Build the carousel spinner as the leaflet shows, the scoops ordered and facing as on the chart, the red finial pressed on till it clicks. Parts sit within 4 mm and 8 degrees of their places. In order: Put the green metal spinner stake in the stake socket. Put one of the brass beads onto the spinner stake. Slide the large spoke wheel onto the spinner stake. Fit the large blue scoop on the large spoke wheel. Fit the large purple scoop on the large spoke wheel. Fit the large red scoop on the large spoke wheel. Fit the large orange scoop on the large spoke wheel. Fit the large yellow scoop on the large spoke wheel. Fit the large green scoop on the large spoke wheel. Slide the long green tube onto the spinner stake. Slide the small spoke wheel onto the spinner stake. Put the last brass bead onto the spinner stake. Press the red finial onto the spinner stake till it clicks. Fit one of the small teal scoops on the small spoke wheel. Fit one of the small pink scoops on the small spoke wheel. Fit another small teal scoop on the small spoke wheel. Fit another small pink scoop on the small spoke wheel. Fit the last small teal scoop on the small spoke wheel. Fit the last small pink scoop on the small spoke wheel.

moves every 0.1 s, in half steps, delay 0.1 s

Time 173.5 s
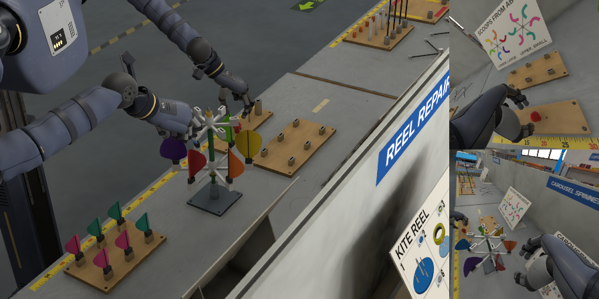C534 R463705571495591542599500512032t515523624i524571625m506571625r490540566l479539559e383672492 L495768697500600500402500519036t515479624i524428625m506428625r490460566l479461560e417682749

L500530498
L500542498
L500540498
L500526498
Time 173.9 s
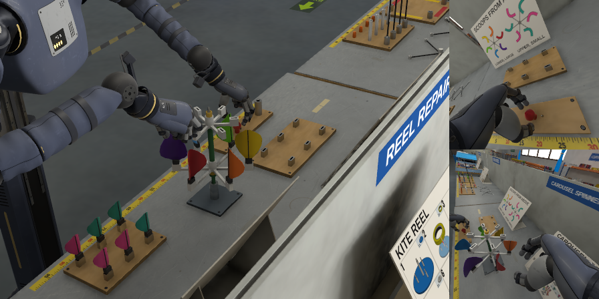C534 R463705571495591542599500512032t515523624i524571625m506571625r490540566l479539559e383672492 L495775696500600500402500519036t515479624i524428625m506428625r490460566l479461560e416687747

L500512500
hold
hold
L500500500t500496500i500505500m500505500
Lt500495500
